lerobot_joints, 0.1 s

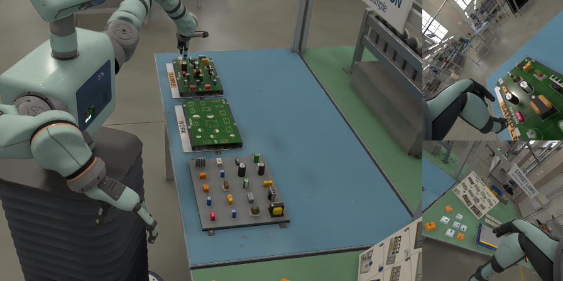R joints 54 131 -42 118 133 -62 33, 365 -432 423, 0 0 -100, 100 0 0, 81, tips 13 -10 103, 18 89 104, 3 90 105. L joints 66 115 -133 77 99 -44 124, 62 798 125, 0 -1 -100, 58 -82 1, 25, tips 13 -13 104, 13 -65 105, 5 -36 62. Torso joints 311. Base. Camera 635 -942 1040, -19 78 -60, 96 27 4
{"right_j1.pos": 54.3, "right_j2.pos": 130.9, "right_j3.pos": -41.9, "right_j4.pos": 118.1, "right_j5.pos": 132.6, "right_j6.pos": -62.3, "right_j7.pos": 32.5, "right_grip.pos": 100, "right_thumb_x.pos": 12.6, "right_thumb_y.pos": -10.3, "right_thumb_z.pos": 103.3, "right_index_x.pos": 17.8, "right_index_y.pos": 89.0, "right_index_z.pos": 104.3, "right_middle_x.pos": 3.4, "right_middle_y.pos": 89.6, "right_middle_z.pos": 105.3, "left_j1.pos": 66.1, "left_j2.pos": 115.0, "left_j3.pos": -133.1, "left_j4.pos": 77.3, "left_j5.pos": 98.6, "left_j6.pos": -44.3, "left_j7.pos": 123.5, "left_grip.pos": 31, "left_thumb_x.pos": 12.8, "left_thumb_y.pos": -13.0, "left_thumb_z.pos": 104.4, "left_index_x.pos": 12.7, "left_index_y.pos": -65.2, "left_index_z.pos": 105.0, "left_middle_x.pos": 5.3, "left_middle_y.pos": -36.5, "left_middle_z.pos": 62.0, "t1.pos": 310.9, "forward.pos": 0.0, "left.pos": 0.0, "turn_left.pos": 0.0}

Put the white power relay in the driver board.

{"right_j1.pos": 54.3, "right_j2.pos": 130.9, "right_j3.pos": -41.9, "right_j4.pos": 118.1, "right_j5.pos": 132.6, "right_j6.pos": -62.3, "right_j7.pos": 32.5, "right_grip.pos": 100, "right_thumb_x.pos": 12.6, "right_thumb_y.pos": -10.3, "right_thumb_z.pos": 103.3, "right_index_x.pos": 17.8, "right_index_y.pos": 89.0, "right_index_z.pos": 104.3, "right_middle_x.pos": 3.4, "right_middle_y.pos": 89.6, "right_middle_z.pos": 105.3, "left_j1.pos": 64.3, "left_j2.pos": 111.8, "left_j3.pos": -135.1, "left_j4.pos": 76.2, "left_j5.pos": 98.2, "left_j6.pos": -40.7, "left_j7.pos": 125.2, "left_grip.pos": 31, "left_thumb_x.pos": 12.9, "left_thumb_y.pos": -12.8, "left_thumb_z.pos": 104.4, "left_index_x.pos": 13.2, "left_index_y.pos": -66.1, "left_index_z.pos": 105.1, "left_middle_x.pos": 5.8, "left_middle_y.pos": -36.6, "left_middle_z.pos": 62.3, "t1.pos": 310.9, "forward.pos": 0.0, "left.pos": -0.2, "turn_left.pos": 0.0}
